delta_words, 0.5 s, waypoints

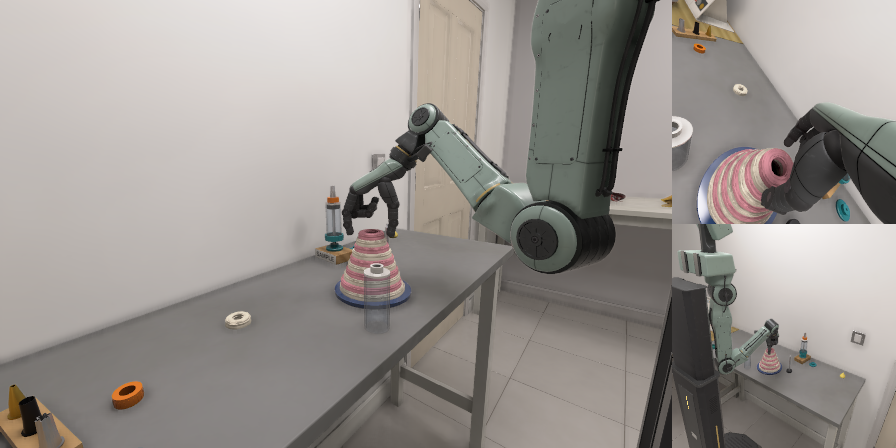R 74 172 711, -2 100 0, -98 -1 21, 50, tips 20 9 149, 19 103 150, 8 52 89, -13 48 79. Camera 329, -1 22 98, 100 3 0

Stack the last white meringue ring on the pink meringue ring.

R left 9 up 34 near 5 close 1t500501500i500500500m500500501
